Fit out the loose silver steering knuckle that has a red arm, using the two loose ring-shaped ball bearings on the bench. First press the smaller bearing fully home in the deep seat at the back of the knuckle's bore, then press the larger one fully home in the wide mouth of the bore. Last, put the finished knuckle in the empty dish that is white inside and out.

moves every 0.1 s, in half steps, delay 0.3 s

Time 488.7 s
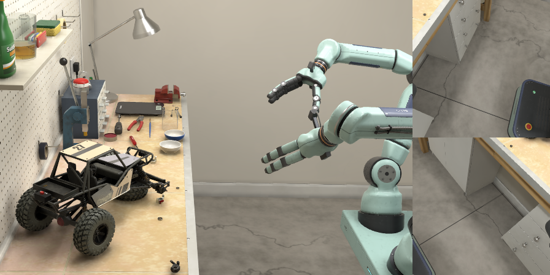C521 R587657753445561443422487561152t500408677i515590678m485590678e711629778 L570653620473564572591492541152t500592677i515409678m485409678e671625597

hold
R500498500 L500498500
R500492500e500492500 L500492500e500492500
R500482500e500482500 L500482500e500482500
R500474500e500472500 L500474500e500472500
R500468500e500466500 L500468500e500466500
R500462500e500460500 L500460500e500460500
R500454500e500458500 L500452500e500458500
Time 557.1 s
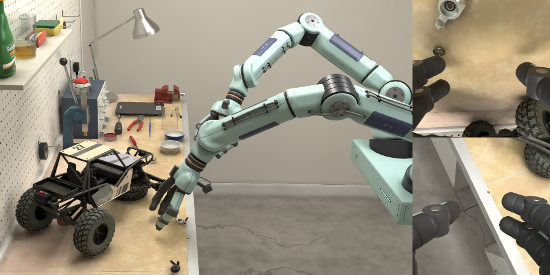C521 R511679695459579454412481544045t500465677i515532678m485533678e599592785 L474703620448585491511496401078t500551676i515451678m485451678e591607615

hold
L500500500
L500502500
L500504500
L499508498
L497508500
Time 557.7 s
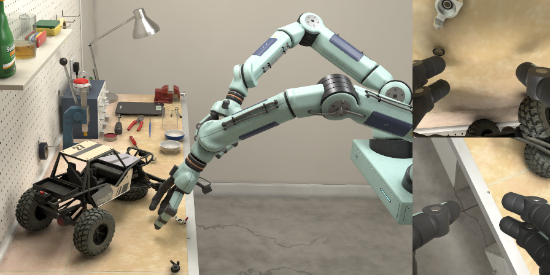C521 R511679695459579454412481544045t500465677i515532678m485533678e599592785 L474702620448585491511495401078t500551676i515451678m485451678e591607615

L498508501
L500506500
L500504500
L500504500
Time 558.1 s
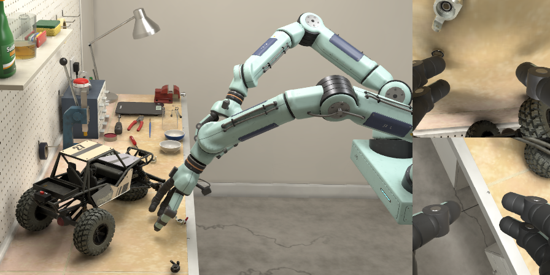C521 R511679695459579454412481544045t500465677i515532678m485533678e599592785 L474704620448585491511495401078t500551676i515451678m485451678e590608615

L500504500
L500504500
L502504499
L502506499
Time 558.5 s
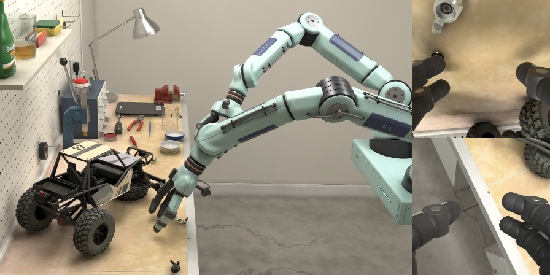C521 R511679695459579454412481544045t500465677i515532678m485533678e599592785 L473705620448585491511495401078t500551676i515451678m485451678e590609616

hold
L500500500
hold
hold
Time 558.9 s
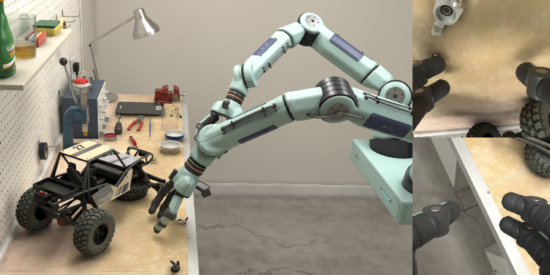C521 R511679695459579454412481544045t500465677i515532678m485533678e599592785 L474705620447585491511496401078t500551676i515451678m485451678e590609615

hold
hold
hold
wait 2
Li500500501
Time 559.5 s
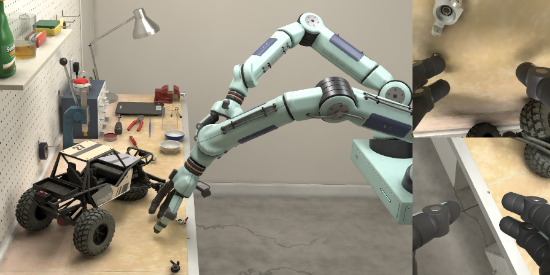C521 R511679695459579454412481544045t500465677i515532678m485533678e599592785 L474705620448585491511496401078t500551676i515451678m485451678e590609615

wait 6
Li500499500
hold
Li500499499
Li500500499
